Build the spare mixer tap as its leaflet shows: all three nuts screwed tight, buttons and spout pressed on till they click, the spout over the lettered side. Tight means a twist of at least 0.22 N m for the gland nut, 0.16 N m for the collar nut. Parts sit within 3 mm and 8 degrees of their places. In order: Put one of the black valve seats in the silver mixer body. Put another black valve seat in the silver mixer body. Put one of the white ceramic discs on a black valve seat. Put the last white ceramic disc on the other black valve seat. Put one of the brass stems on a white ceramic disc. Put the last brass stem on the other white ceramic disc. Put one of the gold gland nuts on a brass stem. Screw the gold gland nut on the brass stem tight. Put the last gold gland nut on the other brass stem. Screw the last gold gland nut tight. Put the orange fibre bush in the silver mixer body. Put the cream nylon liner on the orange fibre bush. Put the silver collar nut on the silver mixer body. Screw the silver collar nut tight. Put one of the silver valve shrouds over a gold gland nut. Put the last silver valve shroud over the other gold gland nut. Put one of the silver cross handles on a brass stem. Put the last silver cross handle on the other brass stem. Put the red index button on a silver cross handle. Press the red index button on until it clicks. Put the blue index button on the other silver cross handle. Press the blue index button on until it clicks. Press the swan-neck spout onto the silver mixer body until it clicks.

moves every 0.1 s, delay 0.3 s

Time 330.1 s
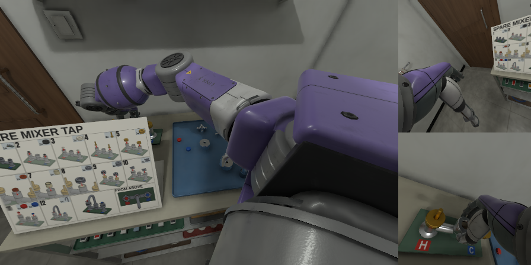C542 R421600370500600500522500597040t514519624i524575625m507575625r490541563e488532335 L394542207500600500586500449096t515512623i521394624m504394625r487393622e425532129 E441543

R501500499499443500500r500500502
R501500499499442500500t501501500i500499500m500499500r500500503e539497511
R501500501500448501500t501506500i500495500m500495500
R500499502500457501500t501505500
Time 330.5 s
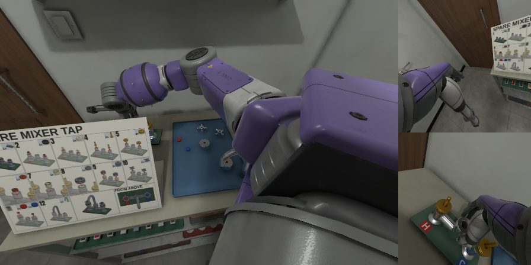C542 R421600370501600500451501587047t514516624i524578625m507578625r490541564e506530343 L394542207500600501586500449096t515512623i521394624m504394625r487393622e425532129 E440543

R499499502500468501500t500505500i499495500m500495500
R499499500500486501500t500504500i499500500m500499500e501501501
R500500500500505501500t500505499i499498500m500498499
R500500499499523500500t500513497i500494499m500494498r500500497e496501500
